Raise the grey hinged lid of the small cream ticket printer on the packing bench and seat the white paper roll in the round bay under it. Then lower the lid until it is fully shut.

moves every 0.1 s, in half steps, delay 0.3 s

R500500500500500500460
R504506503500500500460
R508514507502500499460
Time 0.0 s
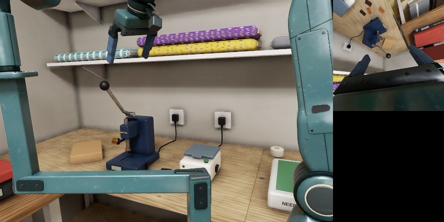C512 R477496422466583544430509429110

R519532514506494494500
R530554522511484487460
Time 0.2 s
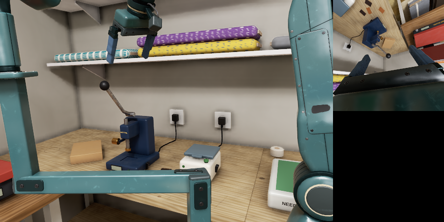C512 R477496422466583544430509429110

R542572531519472473476
R547580536528462459500
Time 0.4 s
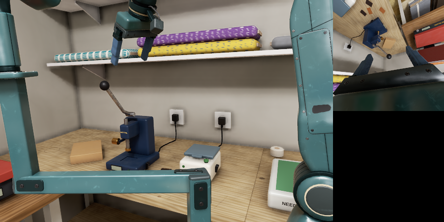C512 R478498423466583545431510429082

R550582536532456450500
R551582534529452445500
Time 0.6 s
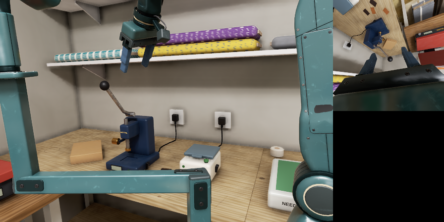C512 R482504425468582546436517425070

R552580533525452443500
R551580534523454442500
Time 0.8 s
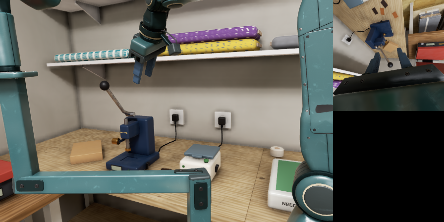C512 R487512429473582551452534419048

R552580533519454439500
R552580533514454438500
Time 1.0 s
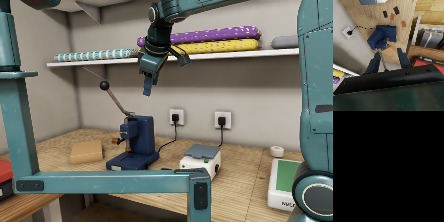C512 R492521432480581555474550417048

R552582533510454435500
R551580531505456435500
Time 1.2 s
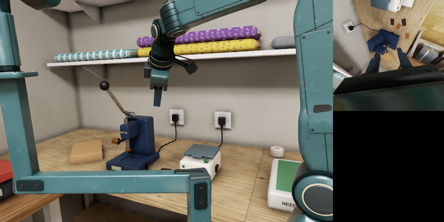C512 R497529436488580558498559419048

R553580530500456434500
R552578528495456434500
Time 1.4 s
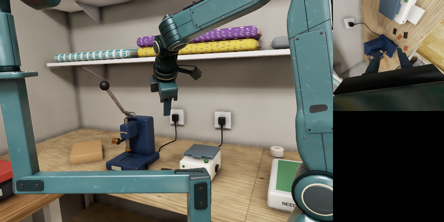C512 R502537439496580560524559423048

R552582528491456434500
R552582528487456436500
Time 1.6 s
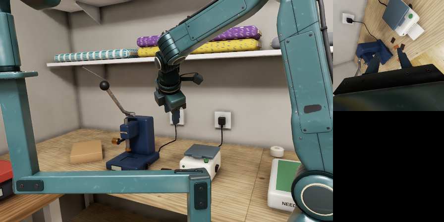C512 R508545442505579561548552429048

R550578529485462444500
R545574528487472457500
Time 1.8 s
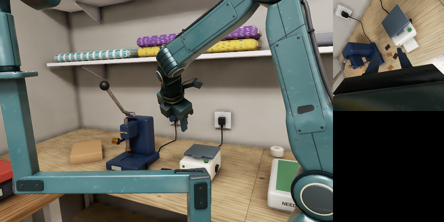C512 R513553445513578561569537437048

R536560524492484473500
R524542514496492489500
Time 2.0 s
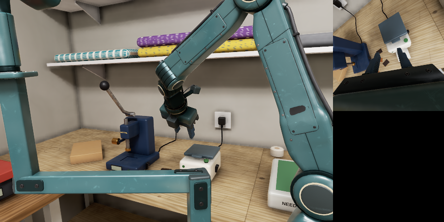C512 R518561447521577560583518447048

R513522507498498497500
hold
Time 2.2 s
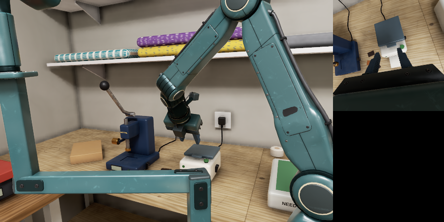C512 R523569450527577558589503455048

hold
hold
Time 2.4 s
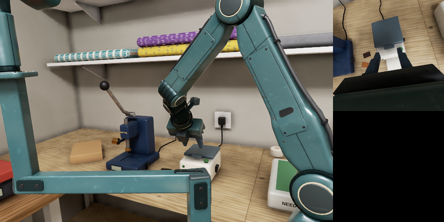C512 R525572451528577558590500456048

hold
R501510506
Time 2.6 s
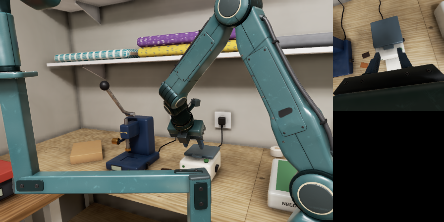C512 R525573452528577558590500456048

R505522513
R509538525
R511546528
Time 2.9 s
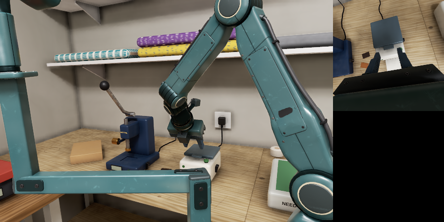C512 R525573452528577558590500456048

R511542528
R510532522
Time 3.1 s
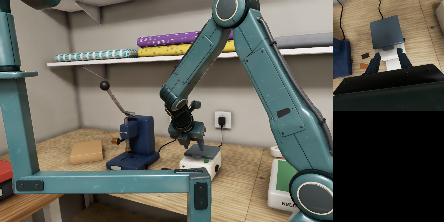C512 R526576453528577558590500456048

R507524517
R505520513
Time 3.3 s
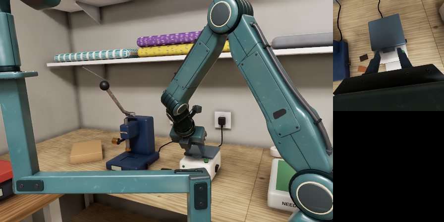C512 R527580456528577558590500456048

R505512509
hold
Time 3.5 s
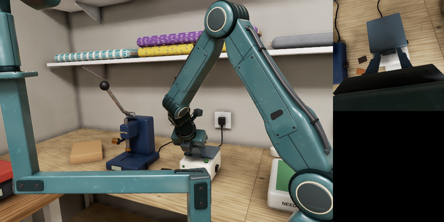C512 R528583459528577558590500456048

hold
hold
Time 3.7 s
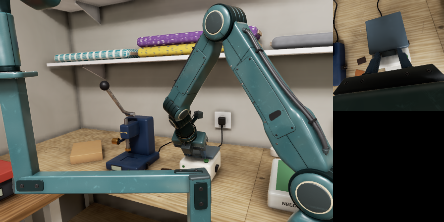C512 R529585460528577558590500456048

R500500500500502500488
hold
R500500500500500500500
hold
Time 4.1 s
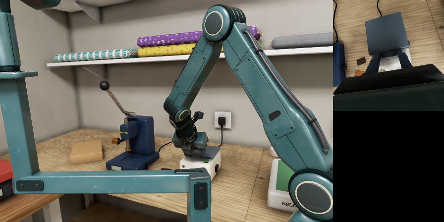C512 R529585460528577558590500456047

hold
hold
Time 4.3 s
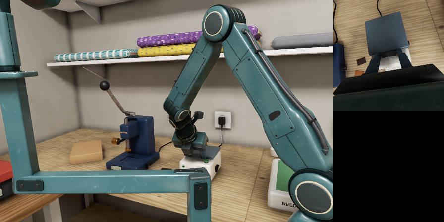C512 R529585460529577558589500455047

R501494502500500500495
R501482502
R504460507
R508436514
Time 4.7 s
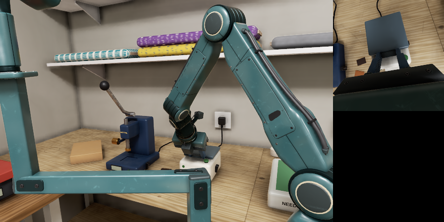C512 R529585460529577558589500455040

R513424527
R519420538
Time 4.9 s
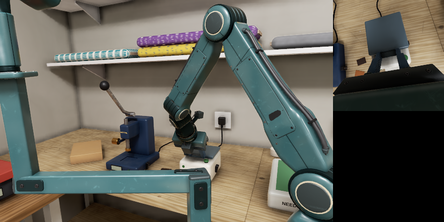C512 R529584460528577557589500455040

R524424548498500501500
R527436556495500503500
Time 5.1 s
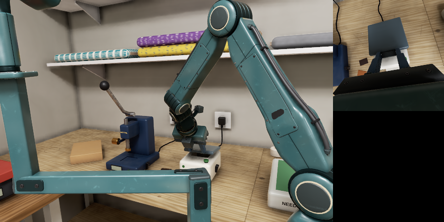C512 R529579461528577557590500456040

R530446563488502507500
R532460567478500510500
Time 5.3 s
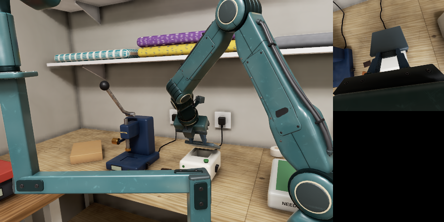C512 R531570464528577557590500456040

R530472563471500514500
R527484558468500516500
